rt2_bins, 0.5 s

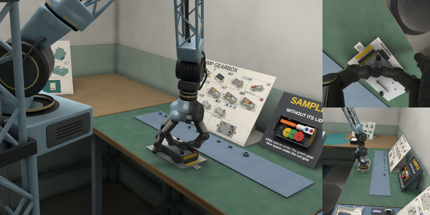R 532 -193 58, 1 2 -100, -52 86 1, 17, tips 0 -22 157, 30 95 176, 0 19 159, -30 95 176. Camera -465 -759 579, 79 53 -32, 57 -82 5

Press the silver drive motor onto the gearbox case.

0 128 128 123 128 128 128 251 128 128 128 128 128 128 128 128 128 128 128 128
